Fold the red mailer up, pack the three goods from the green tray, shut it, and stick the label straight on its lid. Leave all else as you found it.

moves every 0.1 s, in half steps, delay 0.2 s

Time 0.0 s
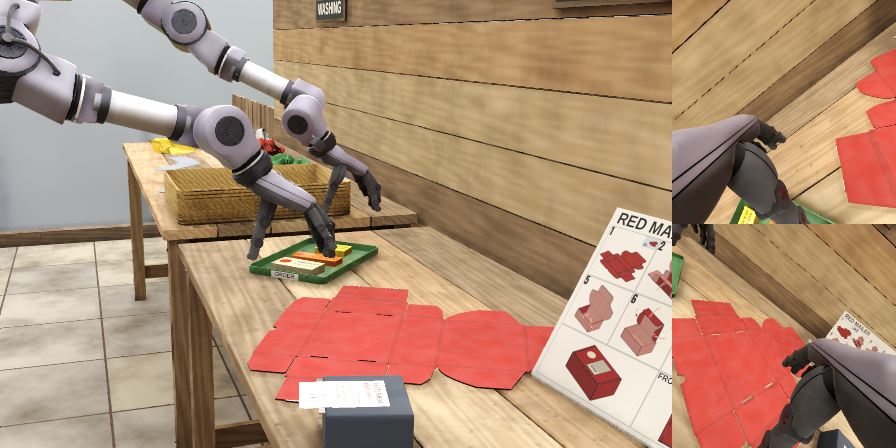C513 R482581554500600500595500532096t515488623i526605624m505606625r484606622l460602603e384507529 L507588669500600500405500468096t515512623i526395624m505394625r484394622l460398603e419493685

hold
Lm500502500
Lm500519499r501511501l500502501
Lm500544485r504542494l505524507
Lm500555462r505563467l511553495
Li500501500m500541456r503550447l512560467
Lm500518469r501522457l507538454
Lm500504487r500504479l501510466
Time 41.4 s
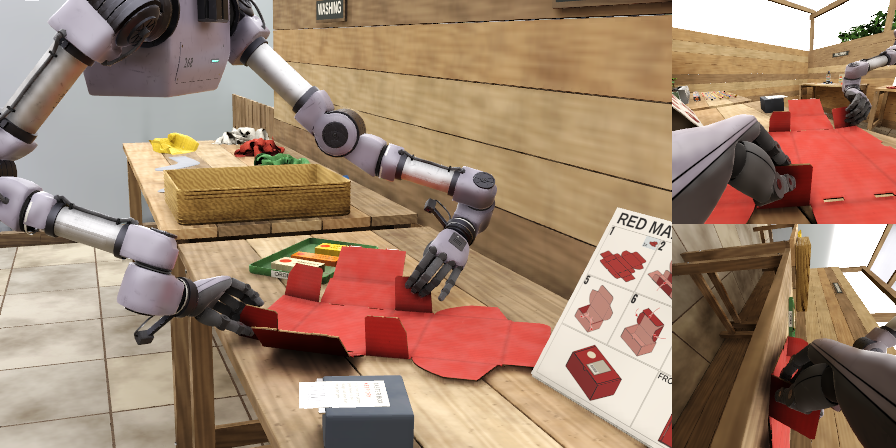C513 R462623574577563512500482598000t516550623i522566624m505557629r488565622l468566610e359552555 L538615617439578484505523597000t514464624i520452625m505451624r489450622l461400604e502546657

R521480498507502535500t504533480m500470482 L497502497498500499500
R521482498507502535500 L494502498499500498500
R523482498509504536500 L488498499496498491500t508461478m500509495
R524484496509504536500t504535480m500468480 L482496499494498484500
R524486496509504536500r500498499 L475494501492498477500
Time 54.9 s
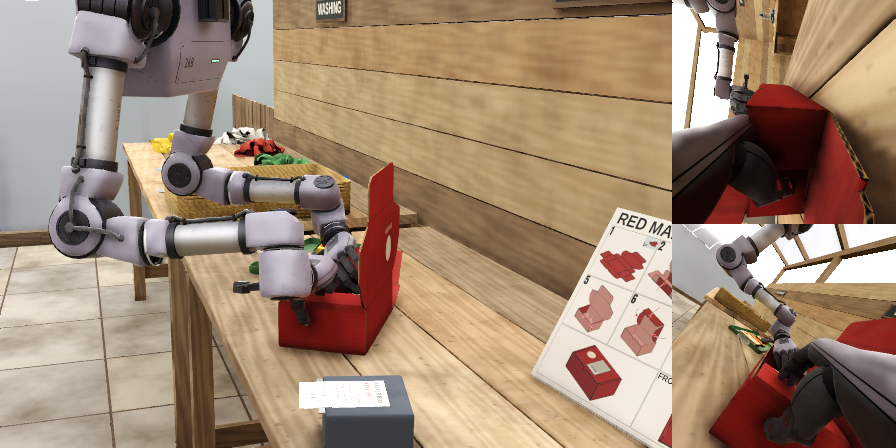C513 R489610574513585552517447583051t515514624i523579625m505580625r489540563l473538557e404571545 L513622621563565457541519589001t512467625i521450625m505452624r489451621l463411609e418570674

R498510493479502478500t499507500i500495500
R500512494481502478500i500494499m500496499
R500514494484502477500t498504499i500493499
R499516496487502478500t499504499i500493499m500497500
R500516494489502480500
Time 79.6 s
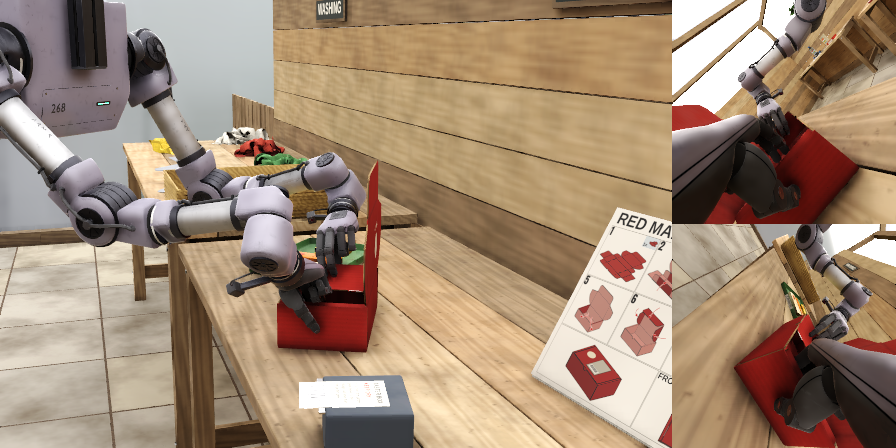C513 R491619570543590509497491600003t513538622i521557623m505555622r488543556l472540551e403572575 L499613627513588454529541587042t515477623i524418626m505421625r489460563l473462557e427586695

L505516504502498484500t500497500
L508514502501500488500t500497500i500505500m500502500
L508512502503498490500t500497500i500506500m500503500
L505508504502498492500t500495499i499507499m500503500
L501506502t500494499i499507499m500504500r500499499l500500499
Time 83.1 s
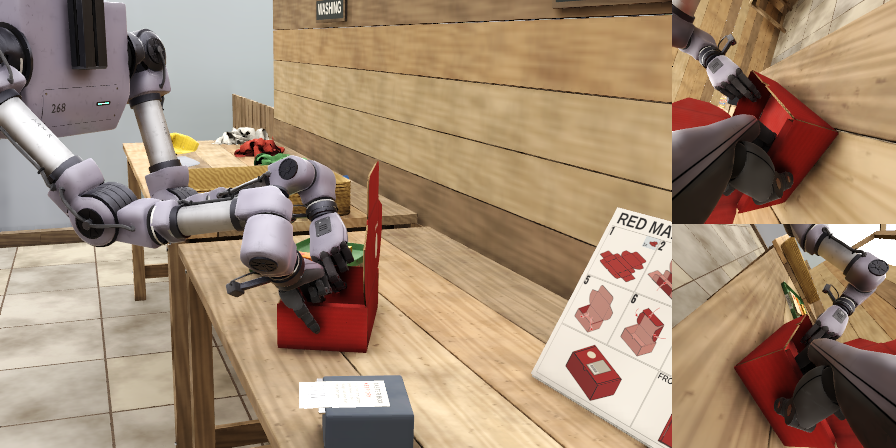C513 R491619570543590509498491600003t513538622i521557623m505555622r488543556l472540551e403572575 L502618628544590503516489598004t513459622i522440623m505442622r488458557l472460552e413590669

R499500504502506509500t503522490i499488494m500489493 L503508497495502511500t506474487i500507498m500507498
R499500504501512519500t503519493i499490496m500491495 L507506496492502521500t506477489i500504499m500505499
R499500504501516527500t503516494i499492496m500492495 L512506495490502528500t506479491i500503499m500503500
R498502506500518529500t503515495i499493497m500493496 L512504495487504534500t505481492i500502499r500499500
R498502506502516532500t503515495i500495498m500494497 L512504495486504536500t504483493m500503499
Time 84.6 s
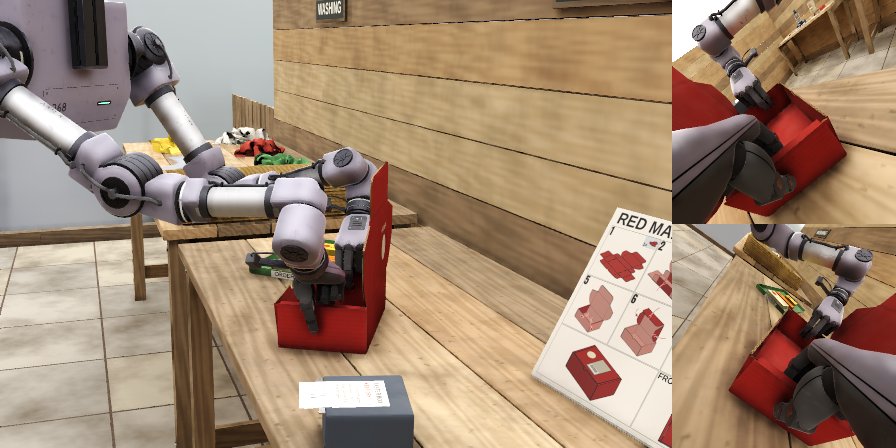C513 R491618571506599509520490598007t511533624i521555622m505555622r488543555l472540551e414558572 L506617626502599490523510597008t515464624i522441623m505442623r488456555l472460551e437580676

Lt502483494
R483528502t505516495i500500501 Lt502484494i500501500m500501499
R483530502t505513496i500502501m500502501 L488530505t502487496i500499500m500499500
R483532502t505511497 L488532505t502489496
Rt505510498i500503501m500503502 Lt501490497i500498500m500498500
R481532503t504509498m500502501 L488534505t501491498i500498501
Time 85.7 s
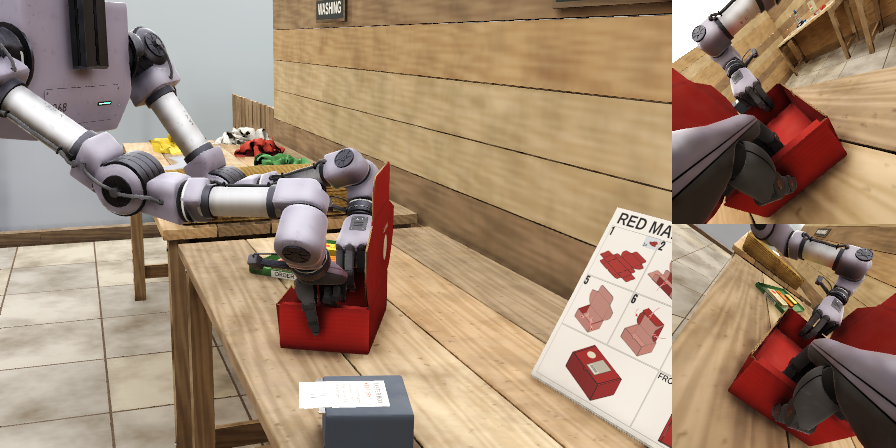C513 R492618570506599509520490598012t512531624i521559624m505559624r488543554l472540551e414558572 L507618626502599489523510597012t515465624i522438624m505439624r488456555l472460551e437580675

Lt501492498l500500501
Rr500500502l500500501
Lt501492498
Rr500499503
hold
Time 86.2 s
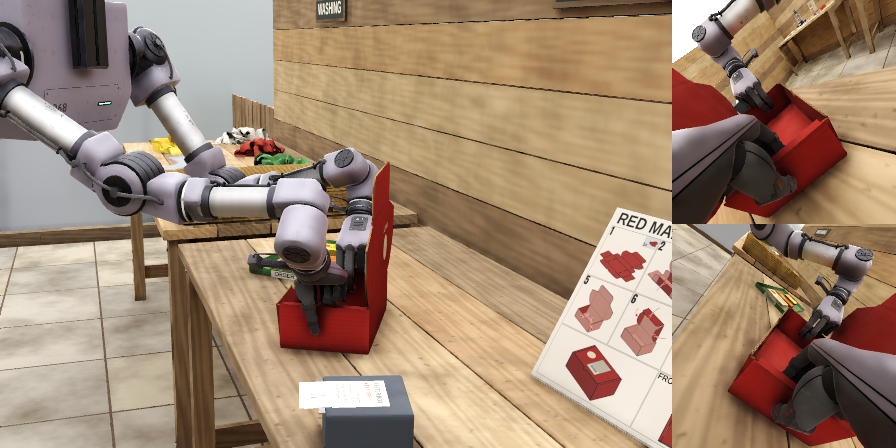C513 R492618571506599509520490598014t513531624i522559624m505560624r488543554l472540551e414558572 L507618626502599489523510597013t515466624i522437624m505438624r488457554l472460551e437580675

Ri500501500
hold
Rt503508498
hold
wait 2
Lr500501503
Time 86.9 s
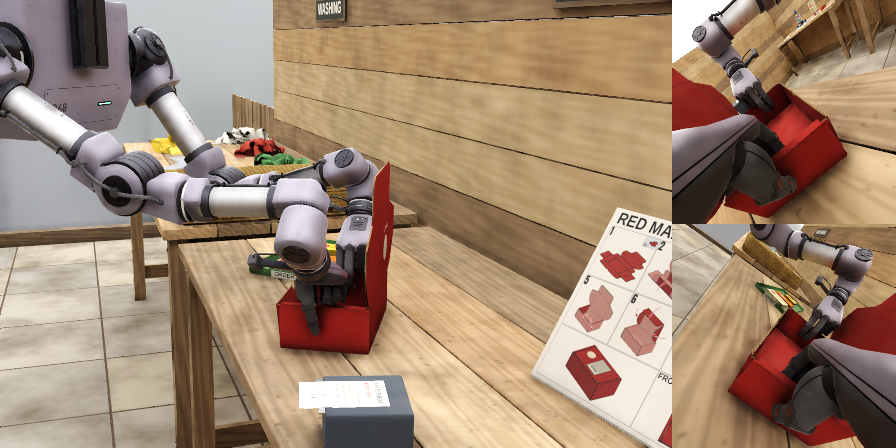C513 R492618570506599509520490597014t513531624i522560624m505560624r488543554l472540552e414558572 L507618626502599489523510597013t515466625i522437624m505438624r488457554l472460552e437580675

hold
hold
Lt501493498
hold
hold
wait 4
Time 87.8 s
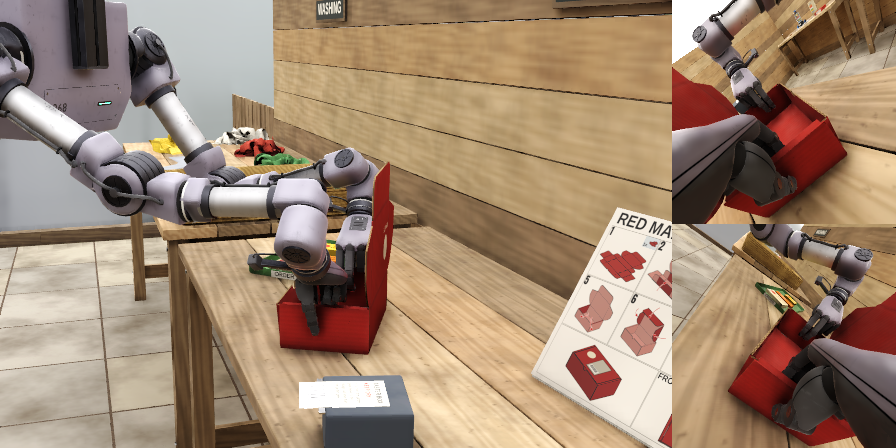C513 R492618570506599509520490597014t513531624i522560624m505560624r488543554l472540552e414558572 L507618626502599489522510597013t515466624i522437624m505438624r488457555l472460552e437581675

hold
hold
hold
hold
hold
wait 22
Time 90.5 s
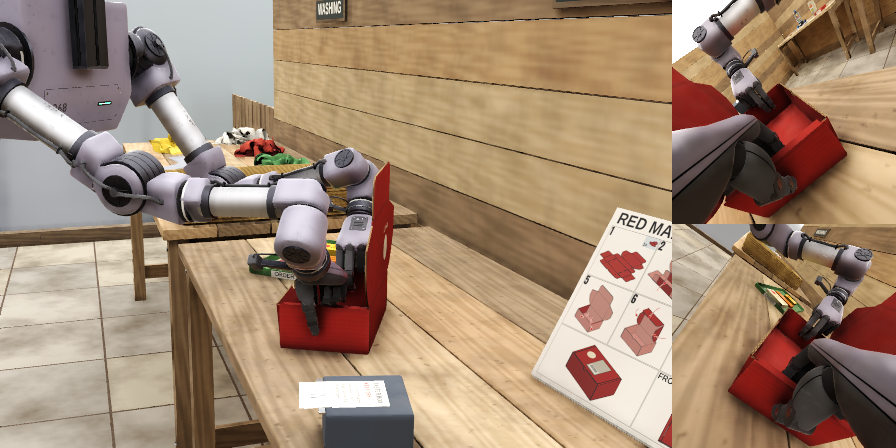C513 R492618570506599509520490597014t513531624i522560624m505560624r488543554l472540552e414558572 L507618626502599489522510597013t515466624i522437624m505438624r488457555l472460552e437581675

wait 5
R479528500506502508500t503512497i500498500m500498499r500499503l500499501 L487530509499498512500t501489497i500502500m500501500l500501501
R479524500511502507500t505525491i499492497m500492496r500499504 L487526509495498511500t503476491i499508498m500507497r500501504
R479516500512500508500t507538482i499485494m500486493 L487520509493498511500t505463481i499515494m500514493r500501503
R479512500514500508500t508541479i499485494m500487493r500499502l500500499 L487514509491498512500t506460478i499515494m500514493r500501501l500500499
R481508503t508540478m500489494r500499500l500501499 L488510507t507460477i499515494m500514493l500499499
R484506504505502505500t509541478i499488495m500488494 L488508505500498508500t507460477i499513495r500501499
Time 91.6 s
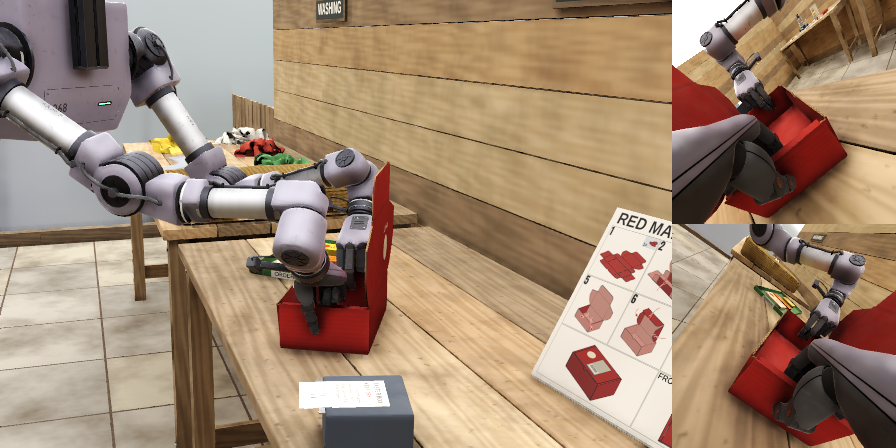C513 R492618570507599512520487597007t512533624i521555622m505555622r488543556l472539553e415557570 L507617626501599486522513597008t514464624i522441624m505442623r488457556l472461553e437581677

R489506503494502507500r500499499l500501499 L489508501509498505500m500511494l500499499
R493506504485502508500 L492510498518498503500
R494508507481502509500i499487494 L495510496523498500500t508460477
R496508507479502509500 L495510496521498500500
R495508505486502506500 L494510498514500502500
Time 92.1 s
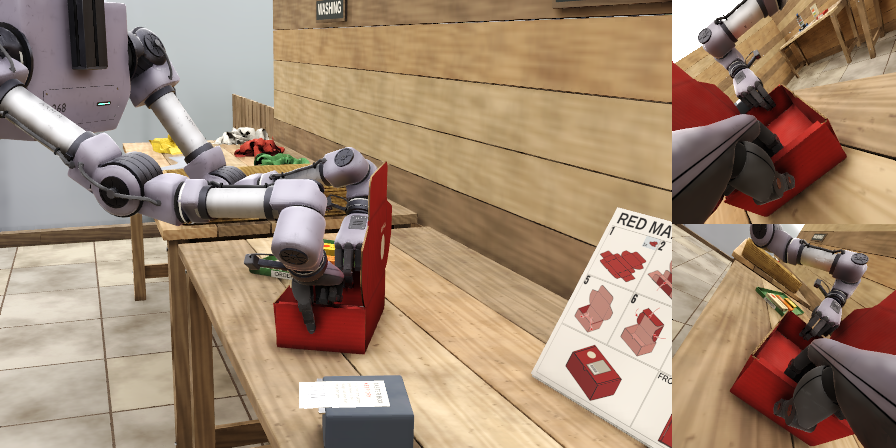C513 R490618570504599511520488597004t512535624i521553623m505554622r488544557l472540551e414558572 L505617627499599488522512597004t513463624i521444623m505444622r488456556l472460551e437580676

L494510498508500502500
hold
R495506503499500502500
hold
hold
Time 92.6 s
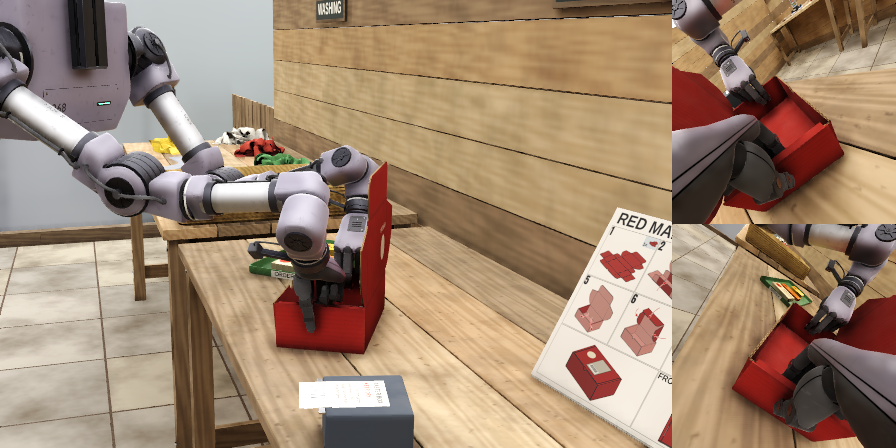C513 R490618571500600499521501598003t512535624i521553623m505554622r488543556l472540551e414559576 L505617627501600501521498598003t513462624i521444623m505444622r488457555l472460551e437580670

R496512501504500501500 L496516501497500503500
R494518500508500500500 L495520503493500504500
R494522498511500499500 L495524503491500504500
R494526500508500500500 L495528503493498504500
hold
L493528502498498506500
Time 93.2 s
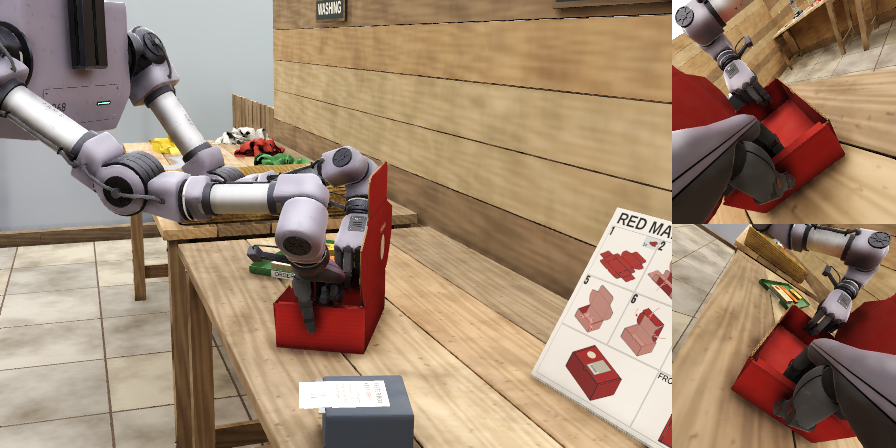C513 R490618571502600503521497598003t512535624i521553622m505553621r488544556l472540551e414558574 L506618626501600497522503598004t514462624i521444623m505444622r488456555l472460551e437580672

hold
hold
R494528500507502504500t507537480i499490495m500490495r500499500 L493530502t506463480i499510496m500510496
Rt506531486i499493497m500494497 L493530502496498507500t505470485i499507497m500506497
R492530500t505526490i500496499m500496499 L493532502t504474489i500504499m500504499
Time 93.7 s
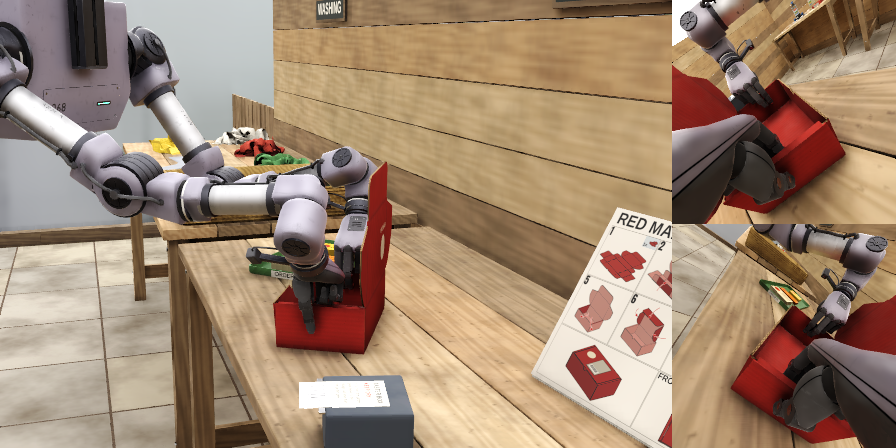C513 R490618571503600503520496598003t513535624i521553622m505553621r488544556l472540551e414559574 L506618626502600495522504597004t514463624i521444623m505444622r488456556l472460551e437580673

R492532500507502506500t505523492i500498500m500498500 Lt504478491i500502499m500503499
R492532500507502506500t504520493i500499500m500499500 Lt503480493i500501500m500501500
Rt503519494i500499500 L493532502498498508500t503482494i500501500
Rt502517494i500500499m500499500 Lt502483494i500500501m500500501
Rt502516495m500500501 Lt502484494
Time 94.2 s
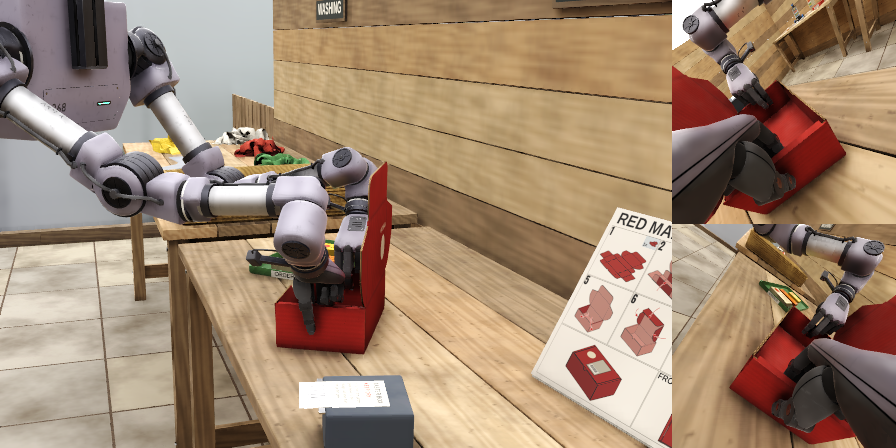C513 R491618571505600505519494598005t514534624i521553623m505554622r488544555l472540551e414559573 L506618626502600494522505597005t514464624i521443623m505444622r488456556l472460551e437580674

Rt502516495i500501500 Lt502484495i500499500
Rt502515496 Lt502485495m500500499
Rt502514496m500501500 Lt502486496i500499500m500499500
R490532499508504508500t502512497i500501501m500502500 Lt501488496i500498500m500498500
Rt501511497i500502501 L495532505497498510500t501489497m500498501
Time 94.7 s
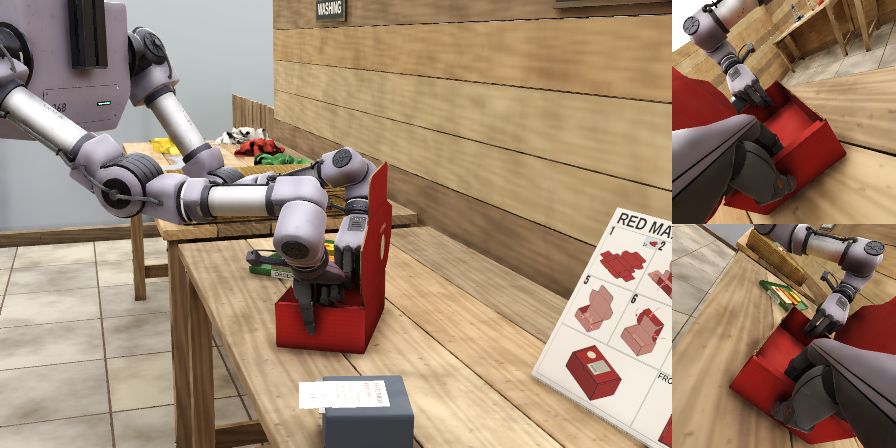C513 R491618571505600505519495598006t514533624i521555623m505554623r488544555l472540551e414559574 L506618626502600493522506597007t515464624i521443624m505443623r488456555l472460551e437580674

R485532500508504508500t501510498i500502501m500502501 L492532506t501490498i500498501m500498501
Rt501510498 Lt501490498i500498501m500498501
R486532498t501510498m500501501r500499502 Lt501491497
Rt501510497i500501500m500501500l500499501 Lt501491497i500499500r500501502l500501501
Rr500499503
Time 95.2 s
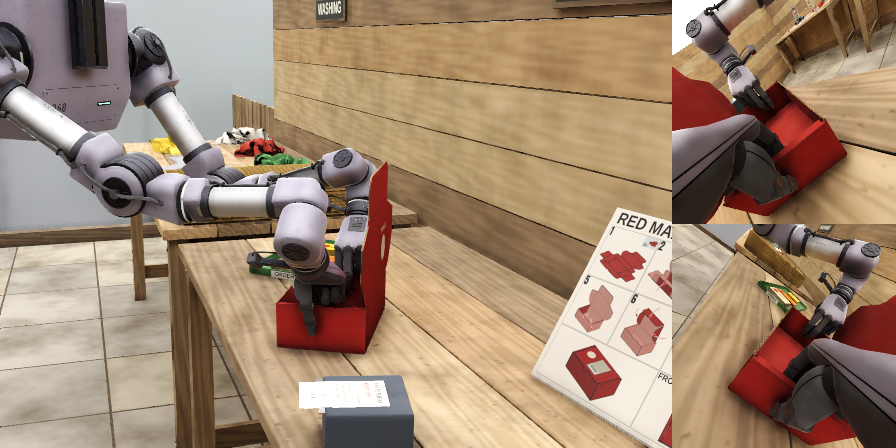C513 R491618571506600506520493598011t515531625i521557624m505557624r488543554l472540551e414559573 L506618626502600492523507597011t515466625i522440625m505441624r488457555l472460551e437580674

Ri500501500m500501500 Lt501491498r500501503
Rt501509498l500500501 L492532508499498510500i500499500m500499500l500500501
R484526498i500501500r500499504 L492528508t501492498r500501503l500500501
R484520498506502510500t501508498l500500501 L492522506r500501504l500500501
R486514498m500501500r500499504 L492516506r500502504
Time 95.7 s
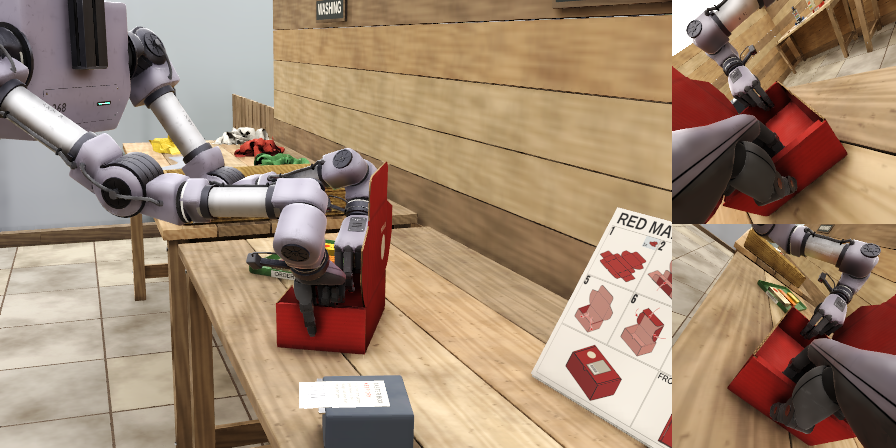C513 R491619571506600506520493598012t515531625i521558624m505558624r488543554l472540552e414559573 L506618626502600491523508597012t515466625i522439625m505440624r488457555l472461552e437580674

R486506498r500498504l500499501 L492508506l500501501
R487498501r500498504 L493502504t501493498
R489496501t501506499 L493498502
R493496502l500500501 L496498501l500500501
Rr500500501 L498498499499498502500r500500501
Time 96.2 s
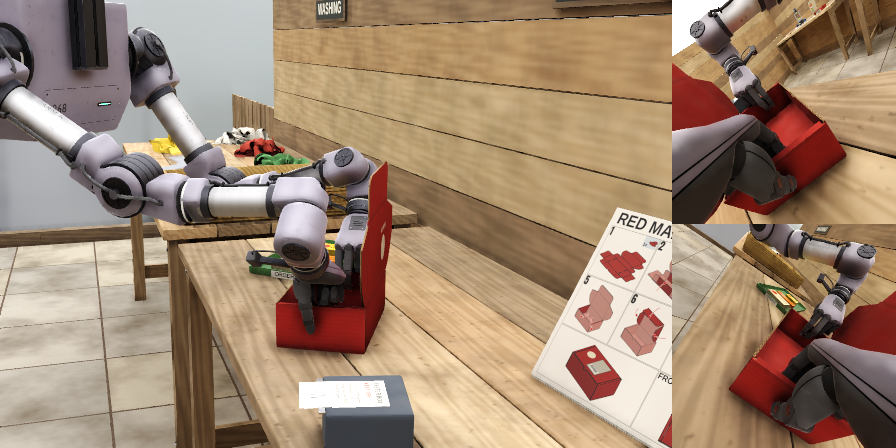C513 R490618570503600508520492598011t515533624i521559624m505559624r488542558l473539553e414559572 L506617626500600492522508597011t515465624i522438625m505439624r488458558l473461553e438580675

R502498501
hold
hold
hold
hold
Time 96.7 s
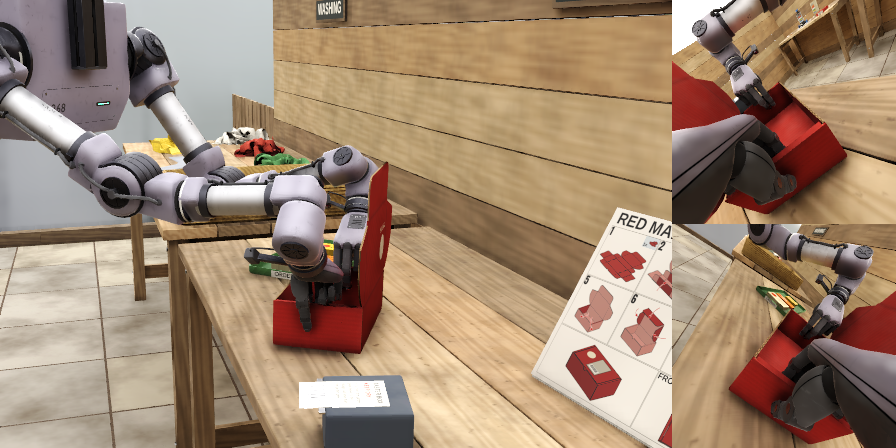C513 R489617571502600509521491597010t515534624i521559624m505559624r488541560l473539554e414558572 L505617627498600492521508597011t515464624i522438625m505439624r488458560l473461554e438580675

hold
hold
hold
Lt500495499
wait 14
R499502502t500504499i500501501m500501501r500500501 Lt501496499i500499501m500499501r500501501
Rt500492502i501512503m500512503r500500502l500499502 L500504500t500508501i501489502m500489502r500500502l500501502
R499504502t500473502i503529503m500527503r500499504l500499504 L500506500t500528502i502474502m500473502r500501505l500501504
R500504500t500463500i503536500m500531501r500499505l500499504 Lt500539500i503467500m500468501r500501505l500501505
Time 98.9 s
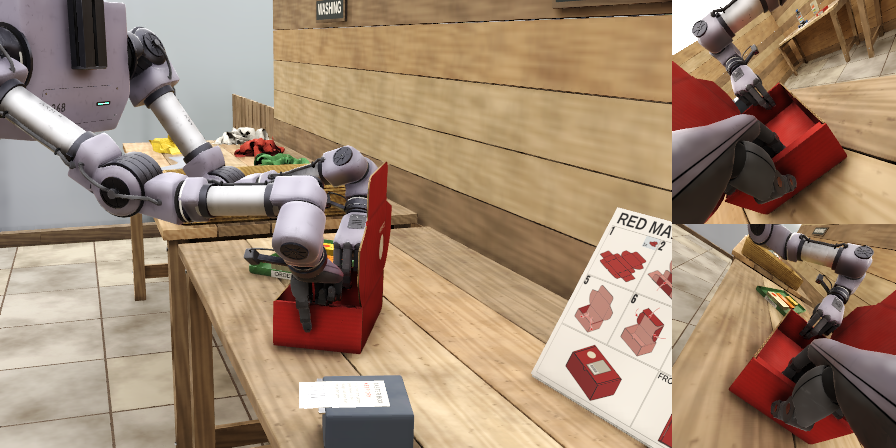C513 R489617571502600509521491597011t515533625i522560625m505560625r488541560l473539554e414558572 L505617627498600492521509597012t515464625i522437625m505438625r488459560l473461554e438580675

R501500498t500470498i503527498m500527498r500500502l500500503 L500500500t500533499i502475499m500473499r500501505
R499496498502500501500m500517498r500500503 L499494502498500501500i501487498r500501504
R499480498504500499500m500508499r500500503l500500501 L498470506495500503500r500500504
R499460496507500498500 L498444516493498502500r500500501
R496444493509500498500i500501500 L496426536491498502500
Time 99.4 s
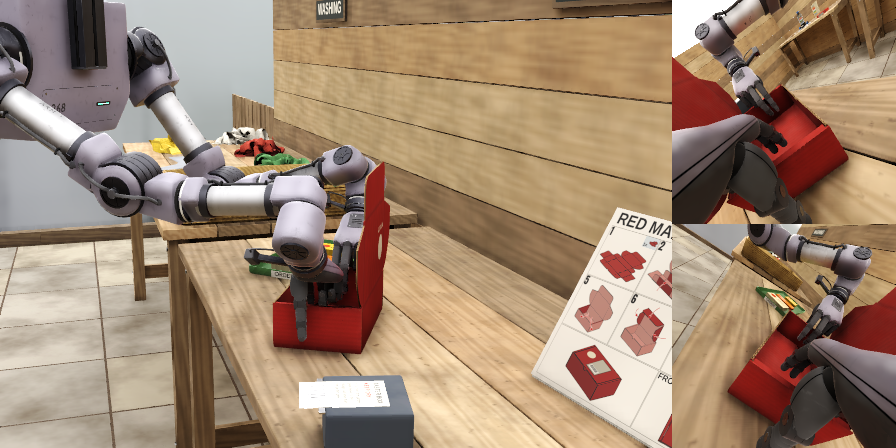C513 R489616571502599510521490597088t515496625i525598626m505598625r489541565l473538559e414558572 L505616627498599490521510597089t515505625i525401626m505401626r489460566l473463560e438580676

R490434485511502499500 L491422562493498502500
R480434474513508497500 L487432592
R471442461516514496500 L482450609501502502500
R462448450516518496500 L470468618504508501500
R455454444514522495500 L456488614506514500500
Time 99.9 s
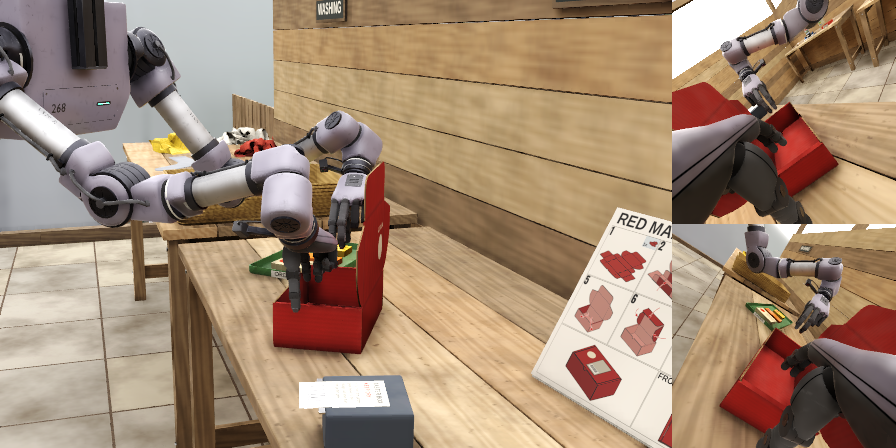C513 R487600566506598519524480595090t515495624i525599626m505599626r489540567l473538560e411562569 L503597642498599485520515597091t515506625i525401625m505400625r489460567l473462560e440579693

R452454439514524495500 L439508610507522498500
R454456442514522495500r500500499 L427524600509528498500
R457458447513520497500 L428528590509530498500
R462464450511518497500 L432528581509528498500
R473474463509514498500 L448522562506522500500
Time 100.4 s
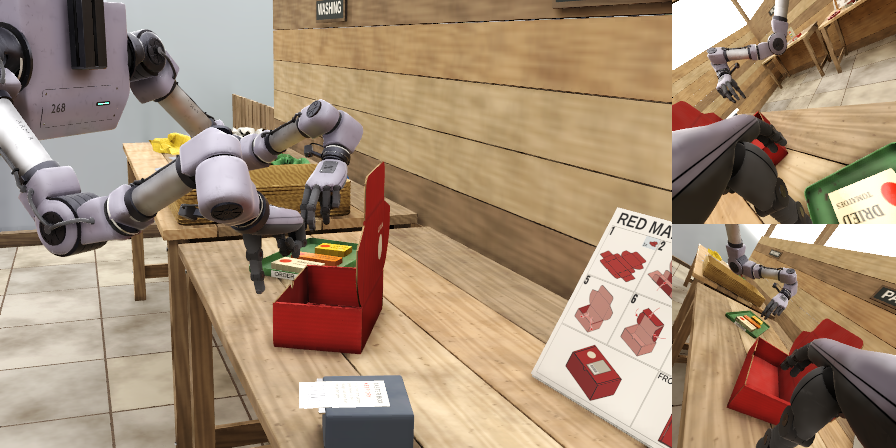C513 R475587552515595529541468585090t515495624i525599626m505599626r489540566l473538560e396572556 L487597672498600493537508593091t515506625i525401625m505400625r489460567l473462560e433570730

R484484477507510498500 L466516540504514499500
R493490488 L486508519
L496502505
hold
hold
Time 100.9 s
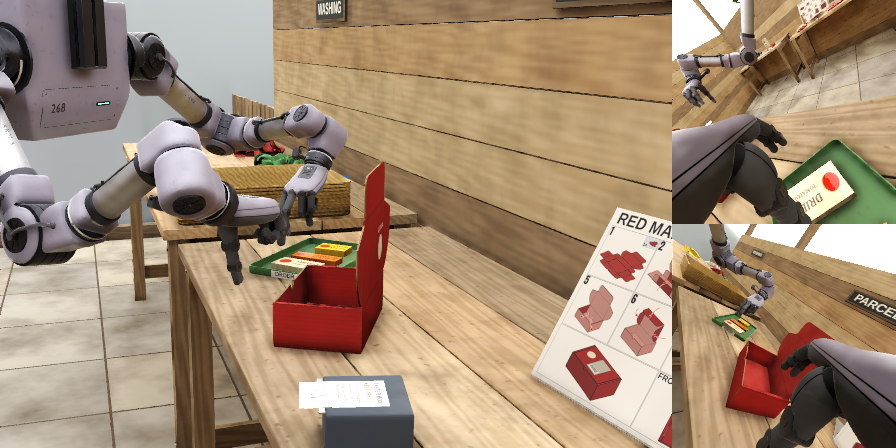C513 R470581545520593532548462579090t515495624i525599626m505599626r489540566l473538560e386574546 L477601684499600497550503587091t515506625i525401625m505400625r489460567l473462560e426558748

L500514500i500503500m500502500
L500532500t500497499i499506500m500505500
L500550500500498500500
L498562499500498500500t500497499i499506500m500505500
L498564499t500496500i499506500m500505500
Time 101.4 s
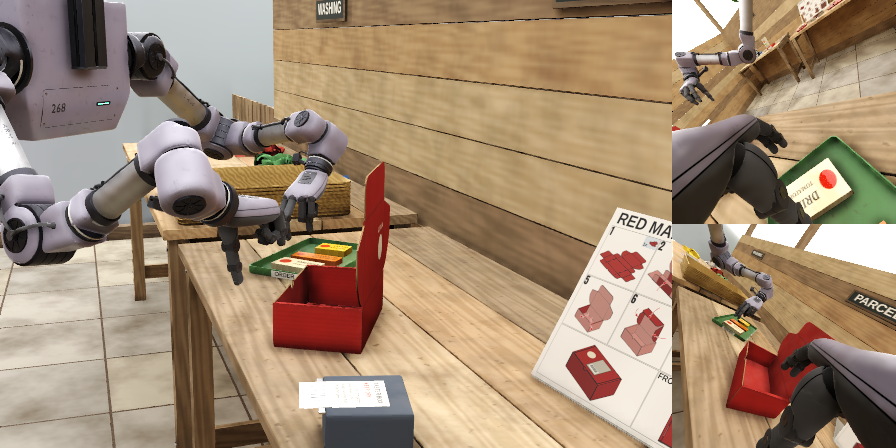C513 R470581545520592533548462579090t515495624i525599626m505599626r489540566l473538560e386574546 L477606684498600497550504587085t515504625i525405625m505404625r489460567l473462560e425560746

L498558499t500494500i499506500m500505500
L500546500t500494500i499506500m500505500
L500538500t500495500i499506500m500505500
L502530501t500495500i499505500m500505500
L500524500500498500500t500494500i499505500m500505500
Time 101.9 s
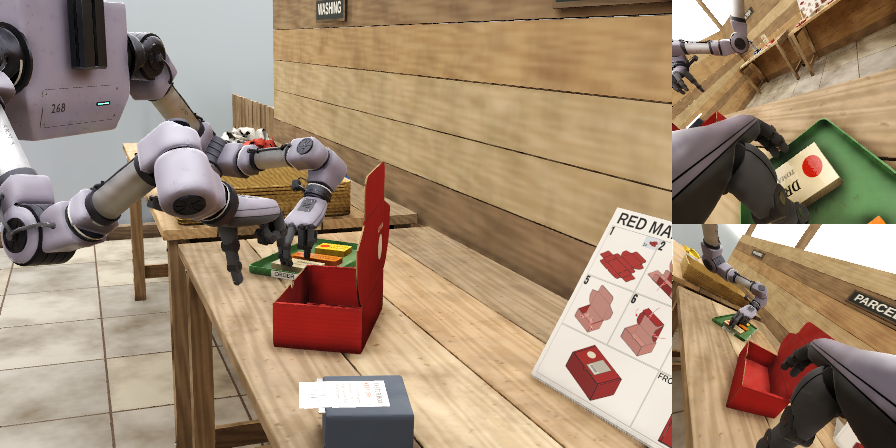C513 R470581545520593532548462579090t515495624i525599626m505599626r489540566l473538560e386574546 L477620684498600497549504587071t515497624i524413625m505410625r489460567l473462560e420571738

L501512498t500495500i500505500m500505500
L500506500t500495500i500505500m500505500
Lt500499500i500501500m500505500
Lm500505500
Li500499500m500505500
